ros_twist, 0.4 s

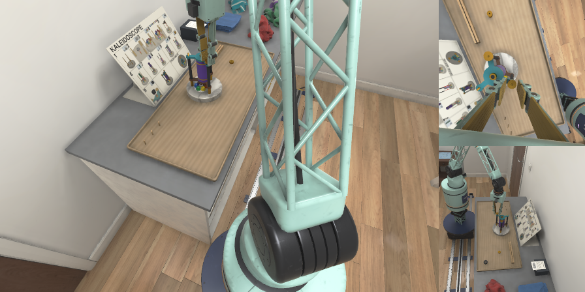R 696 -277 226, 0 0 -100, -100 -5 0, 33. Base. Camera 37 166 718, 46 -35 -82, -61 -79 0

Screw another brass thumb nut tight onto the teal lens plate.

twist: {linear: {x: -0.002, y: 0.000, z: 0.000}, angular: {x: -0.01, y: 0.01, z: 1.56}}
gripper: {position: 0.033}
cmd_vel: {linear: {x: 0.000, y: 0.000}, angular: {z: 0.000}}
